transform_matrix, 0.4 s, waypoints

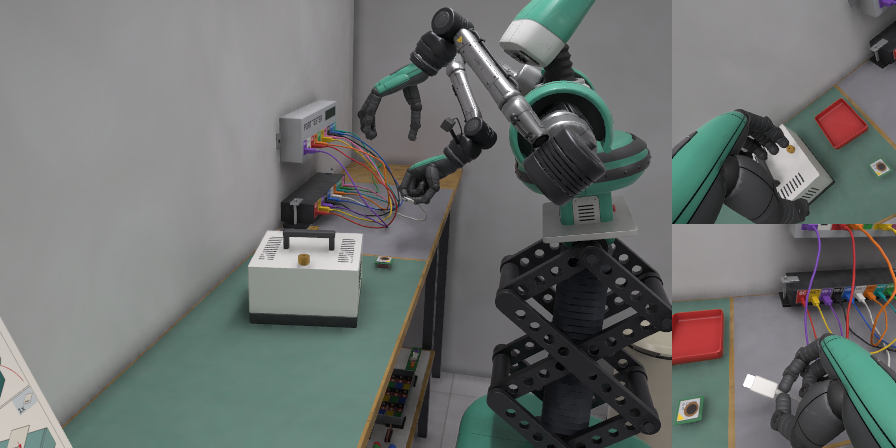R 365 110 103, 20 48 -85, 88 -47 -6, 0, tips 17 37 107, 20 52 108, 7 44 64, -10 43 57, -22 42 51. L 373 332 307, 0 0 -100, -100 0 0, 61, tips 15 -9 125, 21 -85 126, 4 -85 125, -12 -86 122, -27 -87 110. Base. Camera 125 1615 538, 26 -92 -30, -96 -27 1
right matrix: 0.425 0.882 0.203 0.365 0.740 -0.468 0.484 0.110 0.522 -0.055 -0.851 0.103; gripper: 0.000; thumb: 0.017 0.037 0.107; index: 0.020 0.052 0.108; middle: 0.007 0.044 0.064; ring: -0.010 0.043 0.057; little: -0.022 0.042 0.051
left matrix: -0.001 -1.000 -0.001 0.373 -1.000 0.001 0.000 0.332 0.000 0.001 -1.000 0.307; gripper: 0.061; thumb: 0.015 -0.009 0.125; index: 0.021 -0.085 0.126; middle: 0.004 -0.085 0.125; ring: -0.012 -0.086 0.122; little: -0.027 -0.087 0.110
base: 0.000 0.000 0.000

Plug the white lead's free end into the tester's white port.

right matrix: 0.546 0.768 0.334 0.375 0.617 -0.638 0.460 0.073 0.567 -0.046 -0.823 0.127; thumb: 0.018 0.043 0.104; index: 0.020 0.047 0.106
left matrix: -0.001 -1.000 0.000 0.373 -1.000 0.001 0.000 0.332 0.000 0.000 -1.000 0.308; index: 0.021 -0.084 0.126; middle: 0.004 -0.084 0.125; little: -0.027 -0.087 0.109
